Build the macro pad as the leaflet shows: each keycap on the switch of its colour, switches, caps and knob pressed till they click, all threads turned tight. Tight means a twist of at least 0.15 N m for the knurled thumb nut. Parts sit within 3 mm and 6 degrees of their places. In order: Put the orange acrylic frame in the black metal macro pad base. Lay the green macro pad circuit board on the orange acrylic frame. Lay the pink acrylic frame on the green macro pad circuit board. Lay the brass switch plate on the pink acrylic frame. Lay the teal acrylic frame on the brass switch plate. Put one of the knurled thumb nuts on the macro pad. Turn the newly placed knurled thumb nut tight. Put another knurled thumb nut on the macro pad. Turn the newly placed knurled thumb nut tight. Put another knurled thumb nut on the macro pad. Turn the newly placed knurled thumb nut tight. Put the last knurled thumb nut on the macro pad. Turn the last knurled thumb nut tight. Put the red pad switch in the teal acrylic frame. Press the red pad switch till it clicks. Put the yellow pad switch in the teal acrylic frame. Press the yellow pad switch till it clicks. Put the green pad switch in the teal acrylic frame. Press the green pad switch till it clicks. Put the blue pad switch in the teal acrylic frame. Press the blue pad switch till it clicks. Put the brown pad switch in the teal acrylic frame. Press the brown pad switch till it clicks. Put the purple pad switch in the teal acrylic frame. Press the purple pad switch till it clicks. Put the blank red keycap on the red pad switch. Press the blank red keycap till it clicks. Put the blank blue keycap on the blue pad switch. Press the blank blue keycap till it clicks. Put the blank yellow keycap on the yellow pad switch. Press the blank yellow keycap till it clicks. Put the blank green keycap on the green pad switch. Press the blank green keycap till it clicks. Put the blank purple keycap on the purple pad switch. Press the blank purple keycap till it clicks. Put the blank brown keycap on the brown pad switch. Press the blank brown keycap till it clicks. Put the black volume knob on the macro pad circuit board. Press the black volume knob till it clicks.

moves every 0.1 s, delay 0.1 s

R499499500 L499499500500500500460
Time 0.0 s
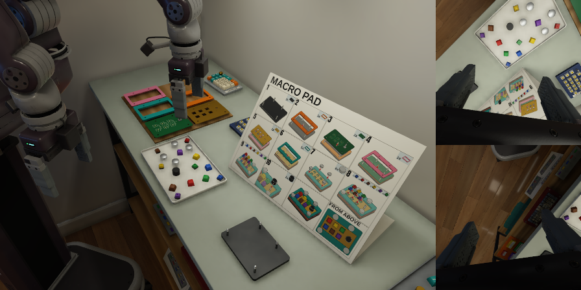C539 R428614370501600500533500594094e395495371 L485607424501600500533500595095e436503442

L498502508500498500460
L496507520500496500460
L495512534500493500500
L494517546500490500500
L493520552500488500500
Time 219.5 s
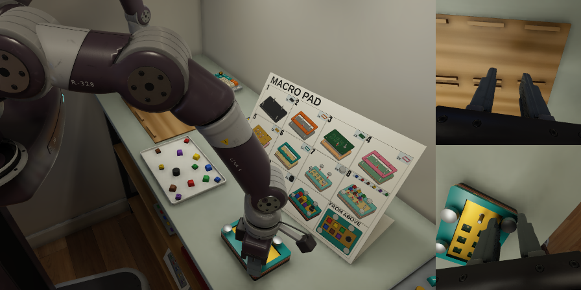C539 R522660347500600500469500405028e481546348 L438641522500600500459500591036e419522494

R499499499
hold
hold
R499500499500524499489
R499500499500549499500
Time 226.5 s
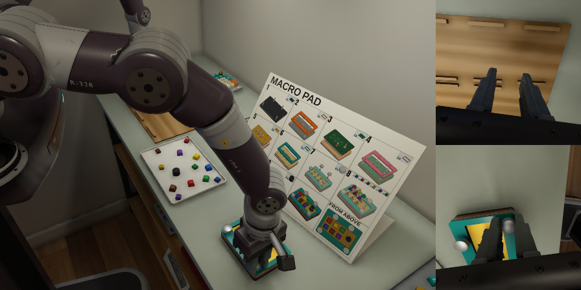C539 R522660347500600500406500465021e481546348 L438641521500600500459500591036e419522494

R500499500499557500500
R500499500499558500500
R500499500500558500500
R500499500500558499500
R500499500500558499500
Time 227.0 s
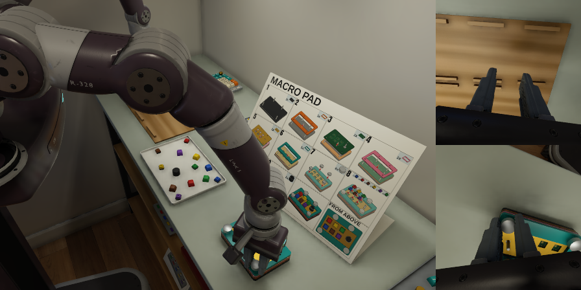C539 R522660347500600500426500567021e481546348 L438641521500600500459500591036e419523494

R500499500500557500500
R500499500500557500500
R500499500499558500500
R500499500499558500500
R500499500499558499500
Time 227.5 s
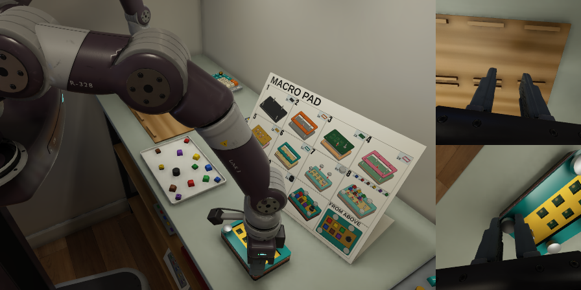C539 R522660347499600500525500597021e481547348 L438641521500600500459500591036e419523494

R500499500500558499500
R500499500500558499500
R500499500500558500500
R500499500500558500500
R500499499499558500500
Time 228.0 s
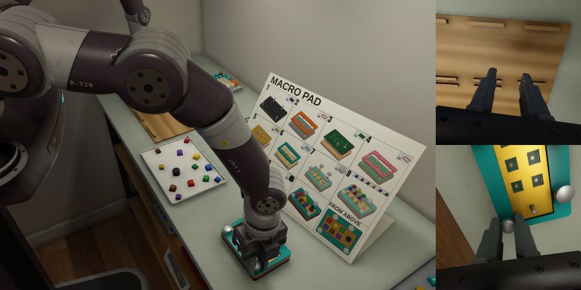C539 R522660347500600500598500522021e481547348 L438641521500600500459500591036e419523494

R500499499499558500500
R500499500499557500500
R500499500500558499500
R500499500500558499500
R500499500499553500500
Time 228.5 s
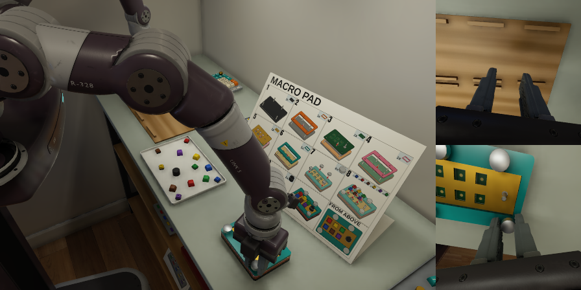C539 R522660347500600500564500423021e481547348 L438641521500600500459500591036e419523494

R499499500499533500500
R499499500500512499500
hold
R499499500500500500500
hold
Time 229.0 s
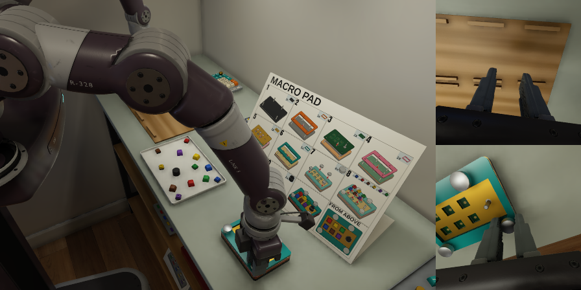C539 R522660347500600500528500404021e481546348 L438641521500600500459500591036e419523494

hold
R499499500500476500510
R499499500500452500507
R499499500501444500500
R499499499501443500500
R499499499501443500500
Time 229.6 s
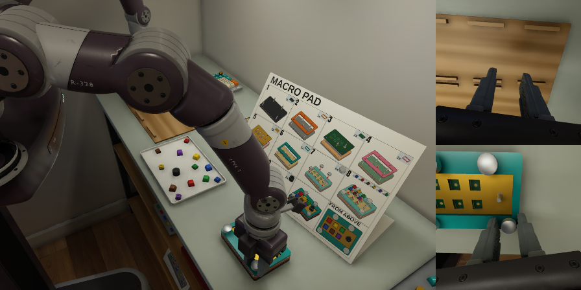C539 R522660348500600500582500443028e481546348 L438641522500600500459500591036e419522494

R499499499501443500500
R499499499500443500500
R499499499500443500500
R499499500501443500500
R499499499501443500500
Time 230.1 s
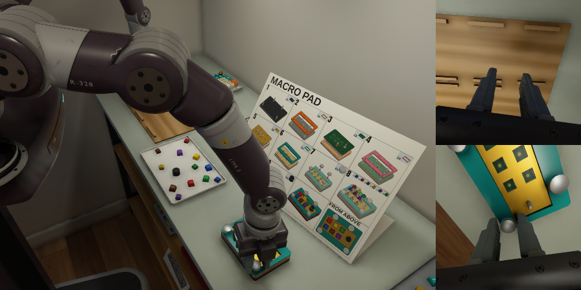C539 R522660348500600500589500545028e480546348 L438641522500600500459500591036e419522494

R499500499501443500500
R499500499500443500500
R500499500500443500500
R500499500501443500500
R499499499501443500500
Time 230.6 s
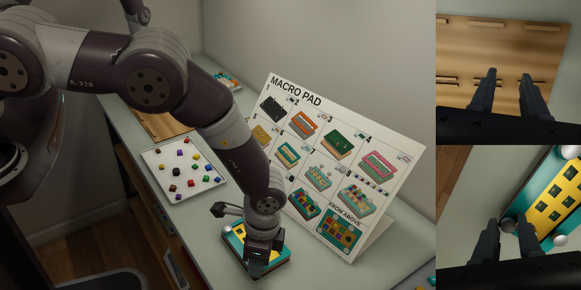C539 R522660348500600500503500600028e481547348 L438641522500600500459500591036e419522494

R499499499500443500500
R499499500500444500500
R499499500501443500500
R499499499501443500500
R499499499500443500500
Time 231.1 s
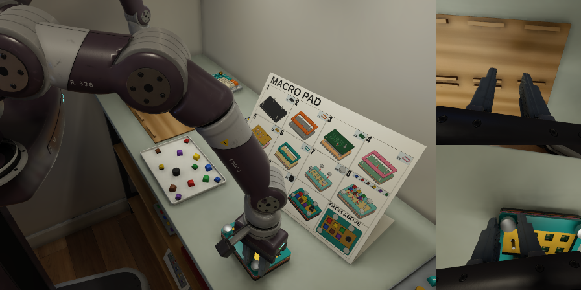C539 R522660348500600500413500550028e480546348 L438641522500600500459500591036e419522494

R499500499500443500500
R499500500501443500500
R499499499501443500500
R499499499501443499500
R499499499501443499500
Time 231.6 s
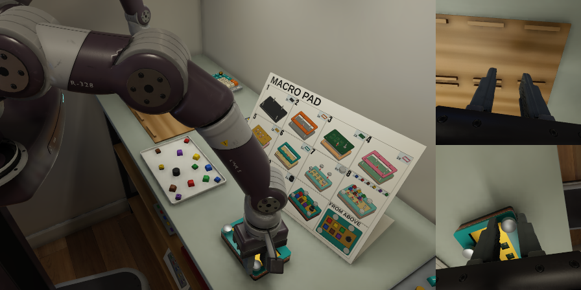C539 R522660347500600500415500447028e480546348 L438641522500600500459500591036e419522494

R499499500500447500500
R500499500500467500500
hold
R499499499500498500500
hold
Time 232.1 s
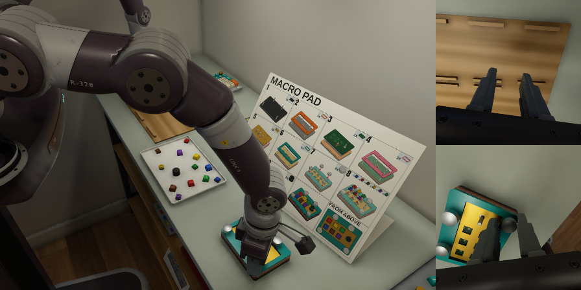C539 R522660348500600500461500408028e480546348 L438641522500600500459500591036e419522494

R499499499500504500486
R499500499500524500500
R499500499500546500500
R499500499500556500500
R499500499500557500493
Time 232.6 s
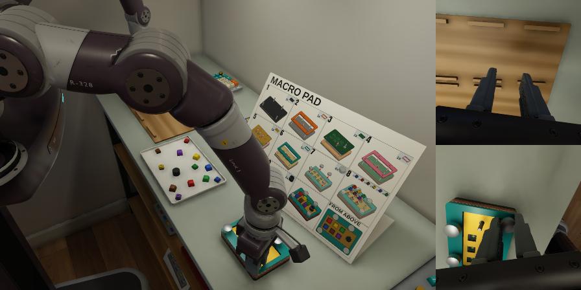C539 R522660347500600500425500434021e481547347 L438641522500600500459500591036e419522494

R499500499499557500500
R499500499499557500500
R499500499499557500500
R499500499500556500500
R499500499500557500500
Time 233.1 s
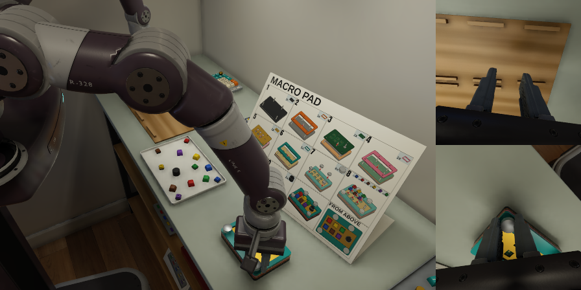C539 R522660347500600500406500535021e480546348 L438641522500600500459500591036e419523494

R499500499500558500500
R499500499499557500500
R499500499499557500500
R499500499500557500500
R499500499500557500500
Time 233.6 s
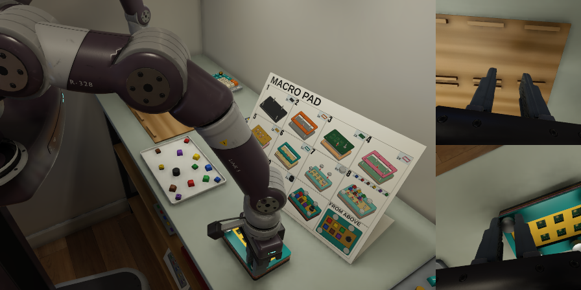C539 R522660347500600500487500599021e480546348 L438641522500600500459500591036e419522494

R499500499500557500500
R499500499499557500500
R499500499499557500500
R499499499500558500500
R499499499500558500500
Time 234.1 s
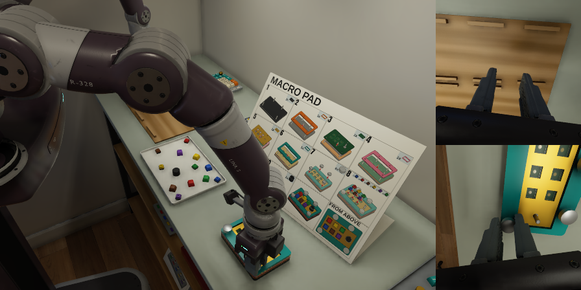C539 R522660347500600500581500559021e480546348 L438641522500600500459500591036e419522494

R499499499500558500500
R499499499500558500500
R499499499499558500500
R499499499499558500500
R499499500499558500500
